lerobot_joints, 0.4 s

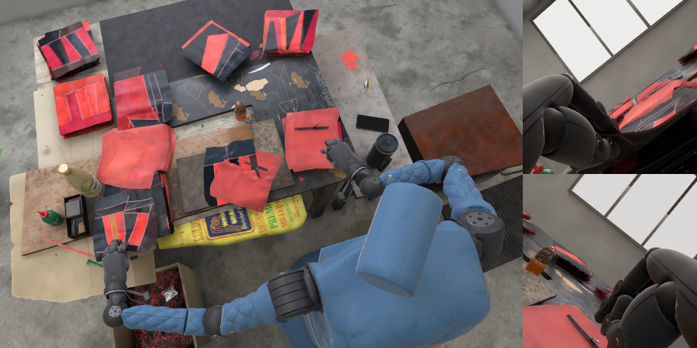R joints 60 30 -78 132 -17 -83 72, 515 -23 130, 60 15 -78, 75 21 62, 0, tips 24 44 81, 24 48 124, 6 44 75, -13 40 67. L joints 7 38 68 71 93 -75 -71, 399 717 86, 68 -5 -73, -73 4 -68, 0, tips 14 -44 123, 24 -54 125, 6 -56 123, -12 -45 119. Torso joints 241. Camera 72 316 1267, 35 -8 -93, -29 -96 -2
{"right_j1.pos": 59.7, "right_j2.pos": 29.6, "right_j3.pos": -78.4, "right_j4.pos": 131.6, "right_j5.pos": -16.9, "right_j6.pos": -83.3, "right_j7.pos": 72.1, "right_grip.pos": 0, "right_thumb_x.pos": 23.7, "right_thumb_y.pos": 43.9, "right_thumb_z.pos": 80.6, "right_index_x.pos": 23.5, "right_index_y.pos": 47.6, "right_index_z.pos": 124.0, "right_middle_x.pos": 5.6, "right_middle_y.pos": 43.9, "right_middle_z.pos": 74.7, "right_ring_x.pos": -13.1, "right_ring_y.pos": 40.3, "right_ring_z.pos": 66.9, "left_j1.pos": 6.8, "left_j2.pos": 38.0, "left_j3.pos": 68.1, "left_j4.pos": 71.1, "left_j5.pos": 92.6, "left_j6.pos": -74.7, "left_j7.pos": -71.0, "left_grip.pos": 0, "left_thumb_x.pos": 13.5, "left_thumb_y.pos": -44.4, "left_thumb_z.pos": 123.0, "left_index_x.pos": 24.1, "left_index_y.pos": -53.6, "left_index_z.pos": 125.3, "left_middle_x.pos": 5.6, "left_middle_y.pos": -56.3, "left_middle_z.pos": 123.4, "left_ring_x.pos": -12.5, "left_ring_y.pos": -45.5, "left_ring_z.pos": 119.0, "t1.pos": 241.0}

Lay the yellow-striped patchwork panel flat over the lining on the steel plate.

{"right_j1.pos": 59.7, "right_j2.pos": 29.6, "right_j3.pos": -78.4, "right_j4.pos": 131.6, "right_j5.pos": -16.9, "right_j6.pos": -83.2, "right_j7.pos": 72.1, "right_grip.pos": 0, "right_thumb_x.pos": 23.2, "right_thumb_y.pos": 43.9, "right_thumb_z.pos": 80.2, "right_index_x.pos": 23.8, "right_index_y.pos": 46.6, "right_index_z.pos": 123.8, "right_middle_x.pos": 5.6, "right_middle_y.pos": 44.1, "right_middle_z.pos": 75.2, "right_ring_x.pos": -13.1, "right_ring_y.pos": 40.4, "right_ring_z.pos": 66.9, "left_j1.pos": 6.5, "left_j2.pos": 39.9, "left_j3.pos": 67.1, "left_j4.pos": 80.5, "left_j5.pos": 90.7, "left_j6.pos": -73.6, "left_j7.pos": -59.4, "left_grip.pos": 0, "left_thumb_x.pos": 22.2, "left_thumb_y.pos": -79.7, "left_thumb_z.pos": 102.3, "left_index_x.pos": 22.4, "left_index_y.pos": -30.3, "left_index_z.pos": 113.3, "left_middle_x.pos": 5.6, "left_middle_y.pos": -47.0, "left_middle_z.pos": 119.1, "left_ring_x.pos": -12.4, "left_ring_y.pos": -44.8, "left_ring_z.pos": 118.5, "t1.pos": 241.0}
